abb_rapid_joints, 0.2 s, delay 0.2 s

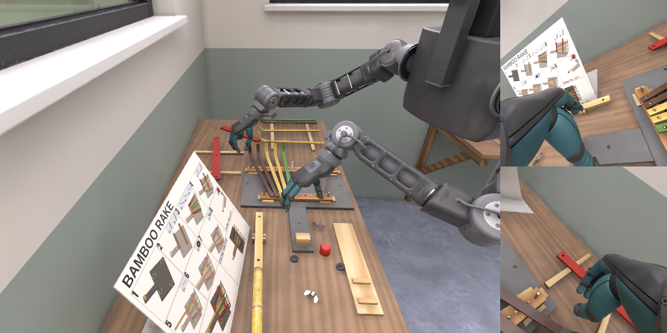R joints 28 45 -25 97 36 -70 26, 611 -342 70, 0 0 -100, 100 -4 0, 17, tips 15 31 125, 24 62 125, 6 63 125, -10 40 66. L joints 48 27 -60 107 23 -89 60, 548 60 100, 0 0 -100, -100 0 0, 96, tips 15 12 123, 21 -106 124, 4 -106 125, -13 -107 122. Torso joints 338. Base. Camera 904 669 650, -26 -80 -54, -95 31 0
T_ROB_R: MoveAbsJ [28.1,44.6,-25.1,96.7,35.6,-69.8,26.1], vmax, fine, tool0;
T_ROB_R: g_MoveTo 16.6;
T_ROB_R: Set_thumb [15.2,31.0,124.7];
T_ROB_R: Set_index [23.5,62.2,125.3];
T_ROB_R: Set_middle [6.1,62.9,125.4];
T_ROB_R: Set_ring [-10.2,40.5,65.7];
T_ROB_L: MoveAbsJ [48.3,27.3,-59.5,107.2,23.4,-89.0,60.2], vmax, fine, tool0;
T_ROB_L: g_MoveTo 96.0;
T_ROB_L: Set_thumb [15.1,12.0,123.1];
T_ROB_L: Set_index [21.1,-105.7,124.2];
T_ROB_L: Set_middle [4.0,-106.2,125.3];
T_ROB_L: Set_ring [-12.6,-106.9,121.5];
Set_torso [337.8];
Set_base [0.0,0.0,0.0];

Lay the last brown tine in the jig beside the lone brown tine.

T_ROB_R: MoveAbsJ [26.3,49.5,-21.9,99.1,43.0,-69.2,20.1], vmax, fine, tool0;
T_ROB_R: g_MoveTo 16.8;
T_ROB_R: Set_thumb [15.3,31.2,124.7];
T_ROB_R: Set_index [23.5,63.2,125.3];
T_ROB_R: Set_middle [6.1,63.0,125.3];
T_ROB_R: Set_ring [-10.3,40.5,65.8];
T_ROB_L: MoveAbsJ [48.3,27.2,-59.6,107.3,23.3,-89.0,60.3], vmax, fine, tool0;
